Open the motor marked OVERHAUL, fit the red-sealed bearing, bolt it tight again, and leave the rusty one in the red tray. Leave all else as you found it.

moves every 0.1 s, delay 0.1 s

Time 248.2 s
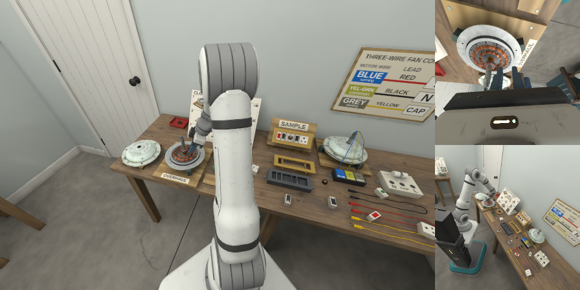C542 R467640395458591499510503401019e504526327 E465543

R490505475497459484500
R477510481496459484500
R468512486497460483500
R465511489499461483500
R463509491500462483500
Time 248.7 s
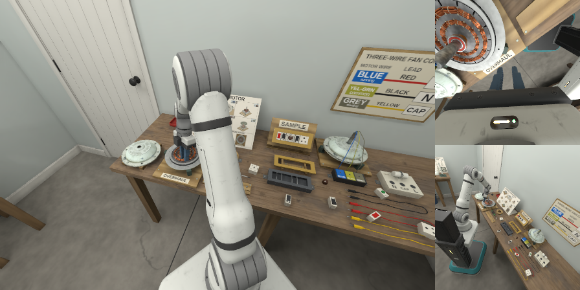C542 R458644383497597477573486433019e493529329 E465543

R462508494501462482500
R459505497503463480500
R457503498505463480500
R458503502507464480500
R462505507509465479500
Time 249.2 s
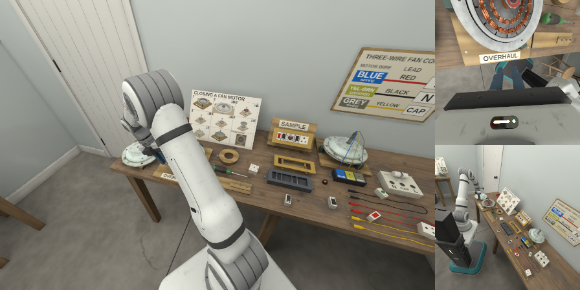C542 R437647381542591497590458490019e469539329 E465543

R467509513511466478500
R470513517512466477500
R468514520513466477500
R462513520513466478500
R454513516514466479500
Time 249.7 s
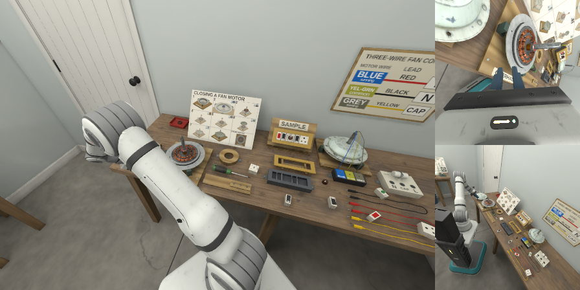C542 R420652387561567542564427524019e446554324 E465543

R447512511515466480500
R440513503515466482500
R439514497515467483500
R449521497517473485500
R463529500519480487500
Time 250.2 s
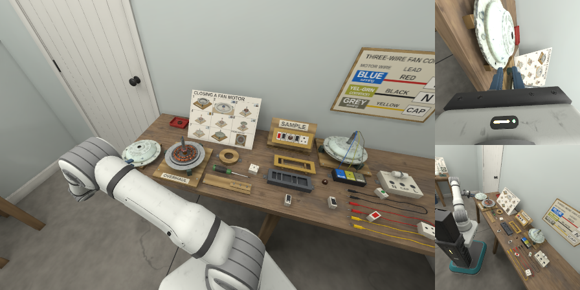C542 R388659390534526591513403523019e428573316 E465543

R481530505517489491500
R496525508513496495500
R503514507508499498500
hold
hold
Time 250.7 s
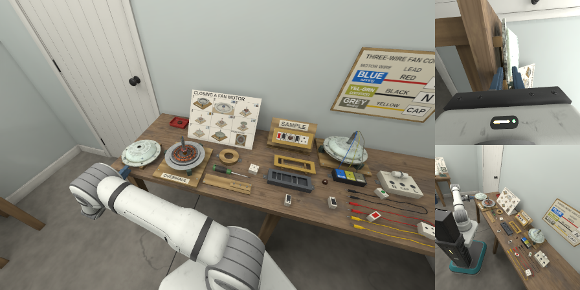C542 R381671392523500597500400500019e421596316 E465543

hold
hold
hold
R503500509
R506500518
R507500521
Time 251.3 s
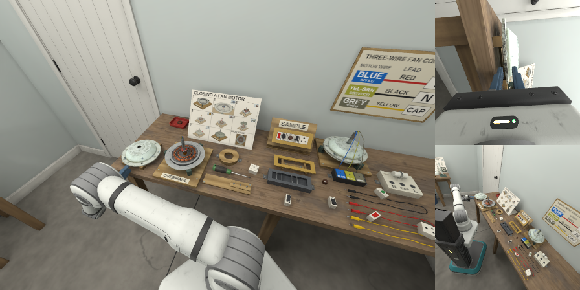C542 R382670393522500597500400500019e421596317 E465543

R505499517500500501492
R503500510
R501502504500500500481
R500502501
R500501500
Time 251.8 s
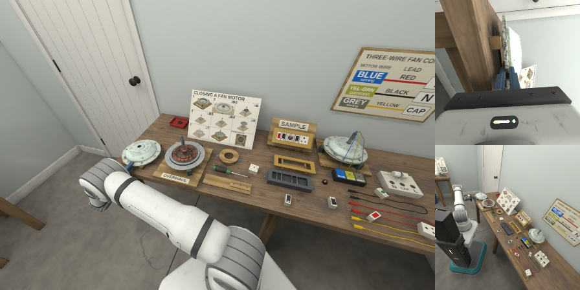C542 R384671401523500597500400500006e423597321 E465543

hold
hold
hold
R502484500
R504468499498500499500
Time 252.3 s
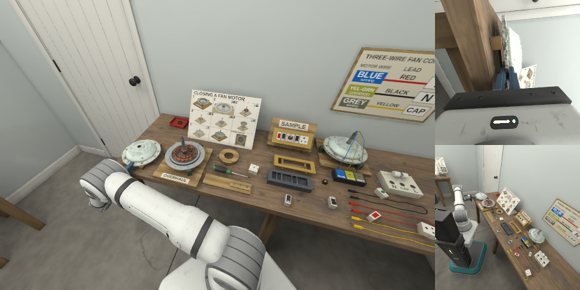C542 R384671400523500597500400500006e423598321 E465543

R506448499
R511439498
R520437497503500500500
R530441494
R541449492
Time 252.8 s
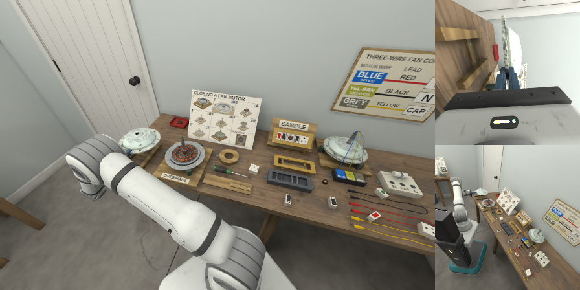C542 R389647400522503597500400503006e430573319 E465543

R548458491
R556468490
R561478489
R563489488
R564497488
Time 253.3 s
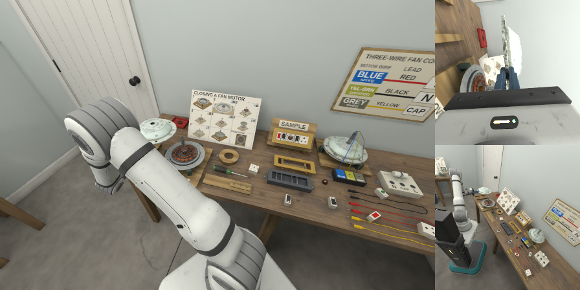C542 R418627395522502598500400502006e447547316 E465543

R565500488
R562502489
R547514491502502500500
R527527495
R510532498
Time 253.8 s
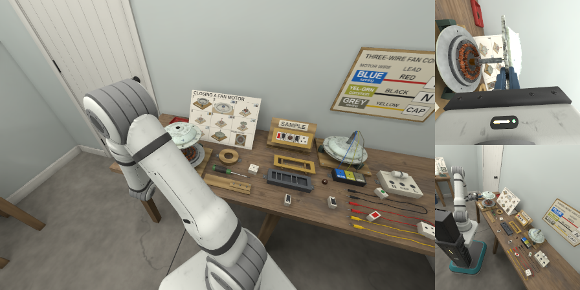C542 R447631391523502597501400502006e457540318 E465543

R503527499
R501515499
R500505500
hold
R501498500502500499500
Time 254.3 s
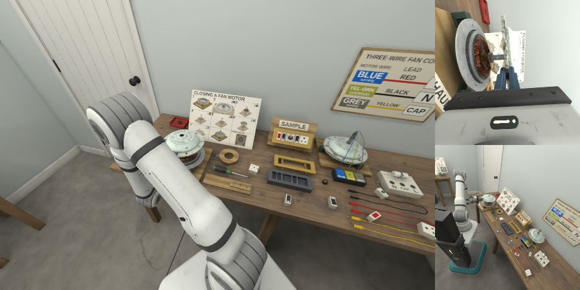C542 R449641390523502597500400502006e451548323 E465543

hold
R500499499
R499501500503501500500
R499502500
R498504500503502499500
R498503500503502499500
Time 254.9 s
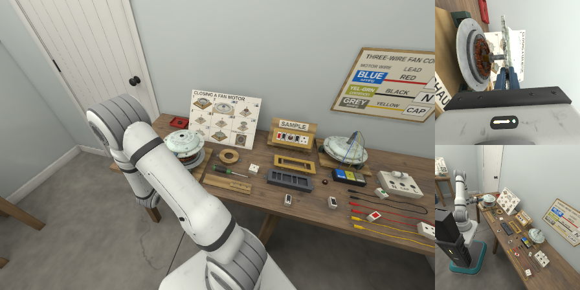C542 R449642390524500597500400500006e450550324 E465543

R498503501503501499500
R499504500
R500504500
R500505500
R500497500
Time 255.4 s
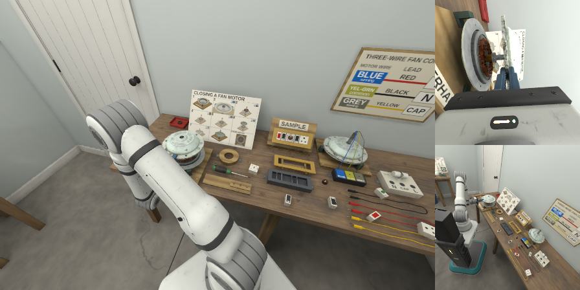C542 R448645391526498597499400498006e447554325 E465543

hold
hold
hold
hold
hold
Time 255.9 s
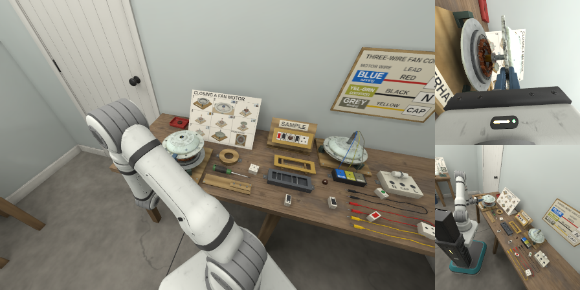C542 R448644391526498597499400499006e447553325 E465543

R500499500
R500502500
R501504499502501500500
R501505499
R501504499
hold
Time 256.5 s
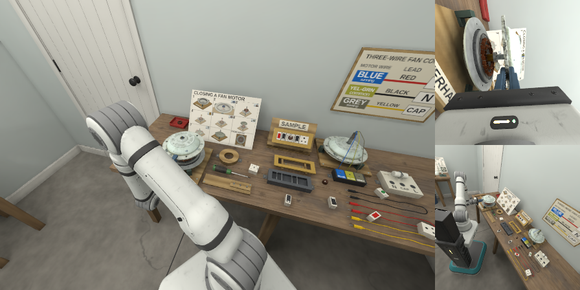C542 R448646390527498596500400498006e446555326 E465543

hold
hold
hold
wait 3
R500507499
R500516499
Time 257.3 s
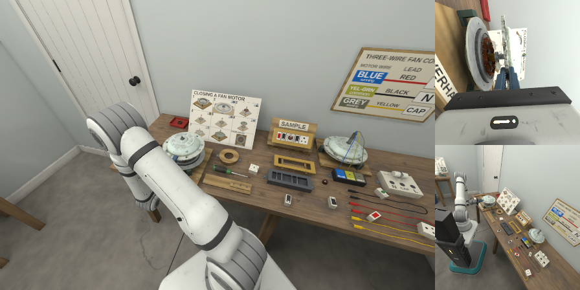C542 R448647390526498596500400498006e446556326 E465543

R500520500
R500517500
R501511500501500499500
R500507500500500499500
R500504500499500500500
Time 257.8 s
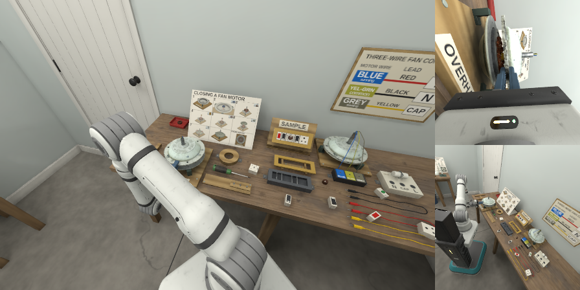C542 R448656390526499596499400499006e441564329 E465543

R500503499498500501500
R501502499497500501500
R501501500497500501500
R501501500498500501500
R500500500498501501500
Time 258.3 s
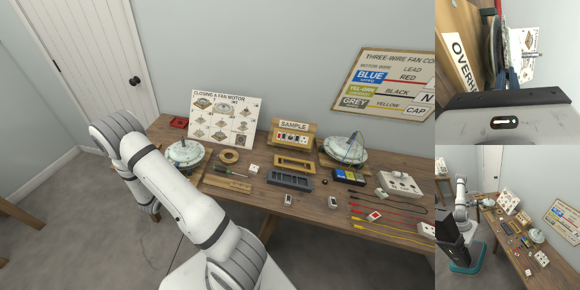C542 R448658390526506596501400506006e442562329 E465543

hold
hold
hold
R501498501497500501510
R501496501496500501500
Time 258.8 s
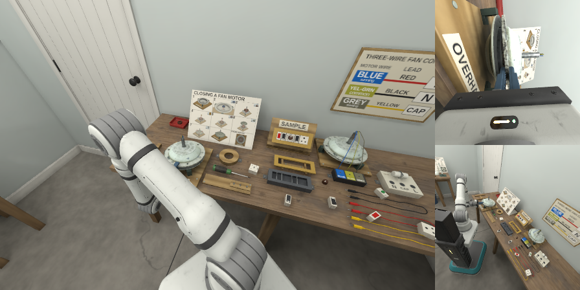C542 R448658390527508596502400508006e443561328 E465543

R500497500496500501500
R500500498496500501500
R499500495496500502500
R498500492496500501500
R498501492
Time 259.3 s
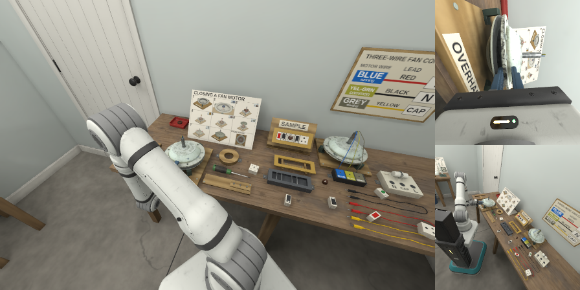C542 R448657390526515595504401514017e445556326 E465543

R498501492
R499501494
R499501496
R499502498
R499503499
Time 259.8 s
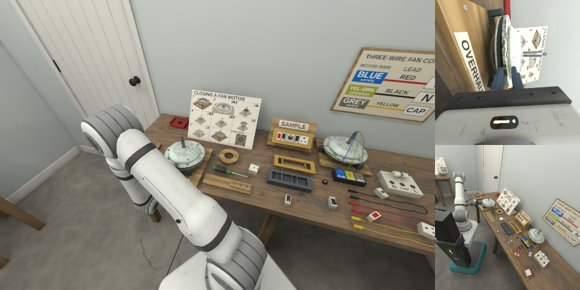C542 R447658386526517595504401517016e444556324 E465543

R500504499
R500505499
R500505499
R500504499
R500502498503500500500
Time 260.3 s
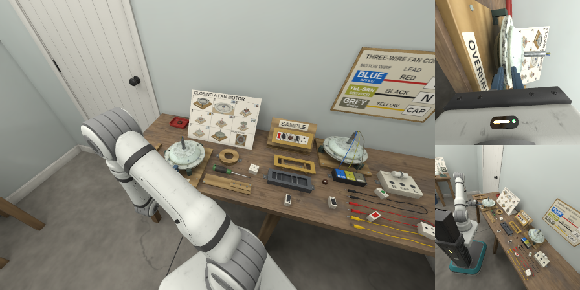C542 R447661386526517595504401517016e442558325 E465543

R499500496506500499500
R499498497508500497500
R500495499509500497500
R501496501
R501498503
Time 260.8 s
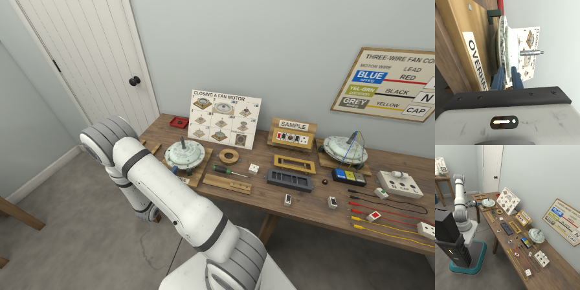C542 R447660385526506596501400506016e438564325 E465543

R501500503
R501500503
R501500502
hold
hold
hold
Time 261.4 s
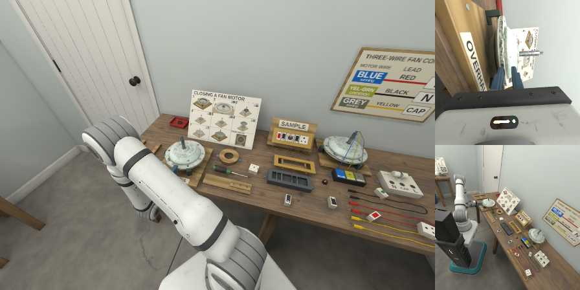C542 R447660386526505596501400505016e439564326 E465543

hold
R502500502
hold
hold
R503500502501501500500
R504500502
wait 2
R501491492492499502500
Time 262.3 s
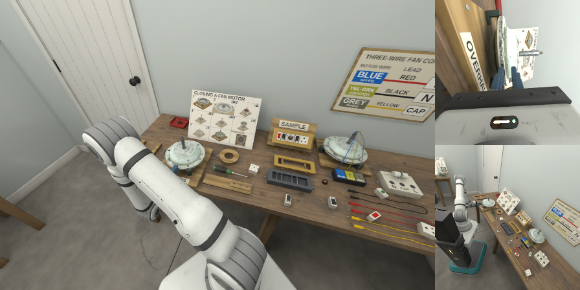C542 R447660386526504597501400504016e439565326 E465543

R502484483483498504500
R521485486473502504500
R543494494466506504500
R557499493462506507500
R560499484462504511500
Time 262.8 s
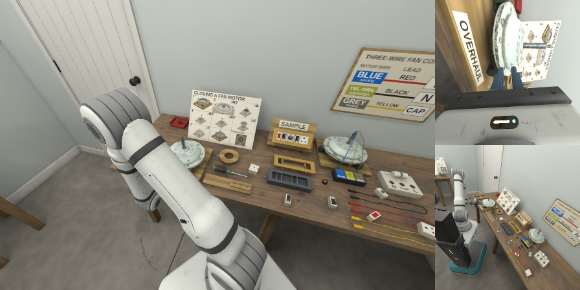C542 R456655382527539588506408539016e457541320 E465543

R559498478467508516500
R559498479473514518500
R560501485480524516500
R561504492486532512500
R557507494489538510500
